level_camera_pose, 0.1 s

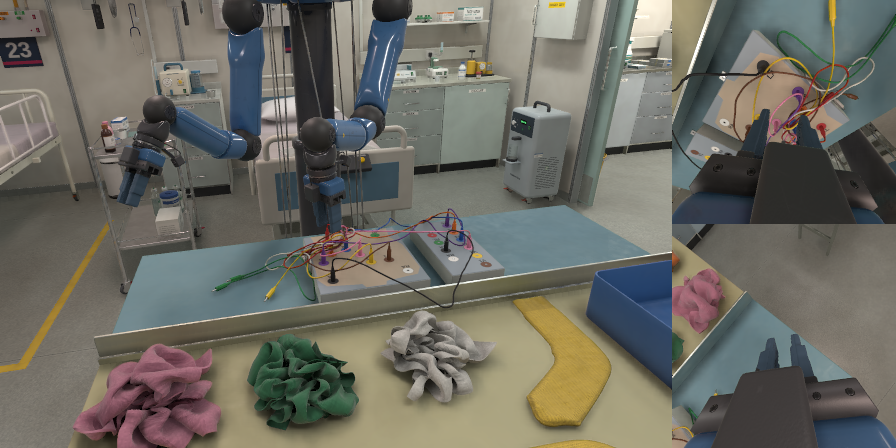R -495 376 972, -30 80 -52, -86 0 50, 21. L -34 461 989, 7 100 6, -66 0 75, 40. Base. Camera 630, -1 42 91, 100 3 0
R376594493470580448414500550021 L492615497507600506434500575040 B500500500

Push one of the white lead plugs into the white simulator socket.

L488616501507600506434500575040
